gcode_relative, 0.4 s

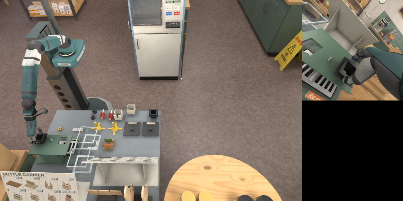R 80 -722 953, -1 -1 -100, 3 -100 1, 52, tips 15 12 125, 24 79 125, 7 80 125. Base. Camera 924 -1305 2067, -10 64 -76, 99 9 -5

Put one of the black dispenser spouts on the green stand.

G91 G1 X0.1 Y-0.4 Z-20.6 A0.1 B-0.1 C0.1 S37.4
